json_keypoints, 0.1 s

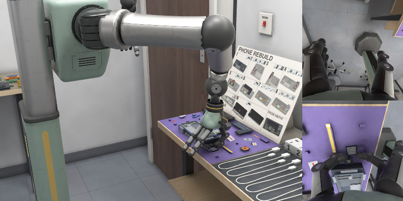R 431 -289 3, -7 0 -100, -100 -6 7, 19, tips 0 -20 129, 23 100 132, 0 17 130, -23 99 133. L 379 349 255, 0 0 -100, 0 -100 0, 126, tips 0 76 145, 23 -74 147, 0 -74 147, -23 -74 147. Base. Camera -225 -1324 632, 36 87 -34, 92 -40 -4
{"right": {"points": [440.4, -288.7, 122.8, 451.1, -288.0, 1.7, 411.8, -290.3, 4.6], "thumb": [0.0, -20.5, 128.6], "index": [23.0, 99.7, 131.7], "middle": [0.0, 16.6, 129.9], "ring": [-23.0, 98.6, 132.6]}, "left": {"points": [379.5, 348.5, 374.7, 379.3, 275.5, 254.6, 379.1, 421.6, 254.7], "thumb": [0.0, 75.7, 144.9], "index": [23.0, -74.0, 146.6], "middle": [0.0, -74.0, 146.6], "ring": [-23.0, -74.0, 146.6]}, "base": [0.0, 0.0, 0.000]}

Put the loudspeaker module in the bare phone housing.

{"right": {"points": [440.3, -288.9, 129.3, 443.4, -288.6, 8.8, 419.4, -290.0, 10.6], "thumb": [0.0, -18.2, 128.0], "index": [23.0, 94.1, 136.2], "middle": [0.0, 14.3, 129.3], "ring": [-23.0, 94.3, 135.4]}, "left": {"points": [379.5, 348.3, 374.8, 379.3, 275.4, 254.7, 379.1, 421.5, 254.8]}, "base": [0.0, 0.1, 0.000]}
